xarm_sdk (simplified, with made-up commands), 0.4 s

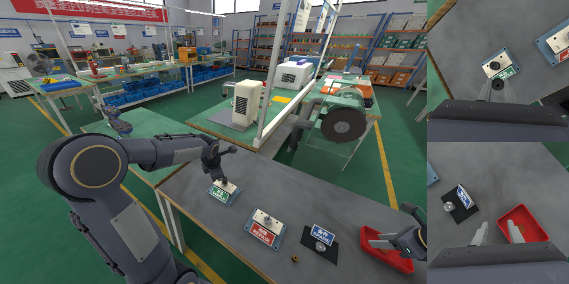R 579 -245 89, 22 36 -91, 86 -51 0, 43. L 432 323 166, 37 2 -93, -58 -77 -25, 24. Base. Camera 43 54 666, 66 50 -57, 61 -79 0
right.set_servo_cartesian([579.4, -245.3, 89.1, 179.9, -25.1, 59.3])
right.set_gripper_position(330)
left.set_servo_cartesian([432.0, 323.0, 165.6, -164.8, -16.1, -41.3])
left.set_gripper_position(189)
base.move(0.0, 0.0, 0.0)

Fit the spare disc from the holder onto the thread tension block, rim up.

right.set_servo_cartesian([510.4, -166.3, 87.8, 180.1, -25.6, 63.9])
left.set_servo_cartesian([432.2, 323.0, 165.7, -164.8, -16.2, -41.3])
left.set_gripper_position(130)
base.move(-0.1, -0.2, 0.0)
